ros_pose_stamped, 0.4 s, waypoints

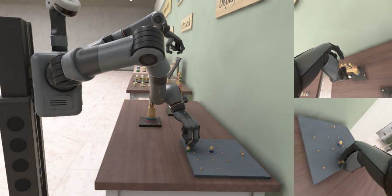R 553 -237 775, 0 1 -100, 36 -93 -1, 6, tips 17 37 124, 25 61 125, 6 59 124, -13 41 64. L 658 196 1123, 0 0 -100, -100 -3 0, 14, tips 17 -25 107, 26 -68 110, 6 -44 75, -13 -40 67. Base. Camera 130 -974 1156, 29 93 -23, 96 -29 3
right_pose: {position: {x: 0.5532, y: -0.2367, z: 0.7750}, orientation: {x: -0.983, y: -0.184, z: -0.001, w: 0.004}}
right_gripper: {position: 0.0062}
right_thumb: {thumb_x: 0.0165, thumb_y: 0.0370, thumb_z: 0.1235}
right_index: {index_x: 0.0247, index_y: 0.0606, index_z: 0.1247}
right_middle: {middle_x: 0.0056, middle_y: 0.0588, middle_z: 0.1244}
right_ring: {ring_x: -0.0132, ring_y: 0.0406, ring_z: 0.0642}
left_pose: {position: {x: 0.6578, y: 0.1958, z: 1.1230}, orientation: {x: -0.718, y: 0.696, z: 0.000, w: 0.000}}
left_gripper: {position: 0.0142}
left_thumb: {thumb_x: 0.0171, thumb_y: -0.0250, thumb_z: 0.1073}
left_index: {index_x: 0.0259, index_y: -0.0678, index_z: 0.1095}
left_middle: {middle_x: 0.0056, middle_y: -0.0437, middle_z: 0.0747}
left_ring: {ring_x: -0.0131, ring_y: -0.0404, ring_z: 0.0666}
base: {forward: 0.0000, left: 0.0000, turn_left: 0.000}

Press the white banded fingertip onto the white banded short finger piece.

right_pose: {position: {x: 0.5525, y: -0.2359, z: 0.7803}, orientation: {x: -0.983, y: -0.184, z: 0.000, w: 0.004}}
right_gripper: {position: 0.0000}
right_thumb: {thumb_x: 0.0175, thumb_y: 0.0452, thumb_z: 0.1208}
right_index: {index_x: 0.0247, index_y: 0.0557, index_z: 0.1229}
right_middle: {middle_x: 0.0056, middle_y: 0.0554, middle_z: 0.1234}
right_ring: {ring_x: -0.0132, ring_y: 0.0406, ring_z: 0.0597}
left_pose: {position: {x: 0.6580, y: 0.1958, z: 1.1230}, orientation: {x: -0.718, y: 0.696, z: 0.000, w: 0.000}}
left_gripper: {position: 0.0141}
left_thumb: {thumb_x: 0.0172, thumb_y: -0.0250, thumb_z: 0.1073}
left_index: {index_x: 0.0256, index_y: -0.0673, index_z: 0.1095}
left_middle: {middle_x: 0.0056, middle_y: -0.0436, middle_z: 0.0746}
left_ring: {ring_x: -0.0133, ring_y: -0.0407, ring_z: 0.0662}
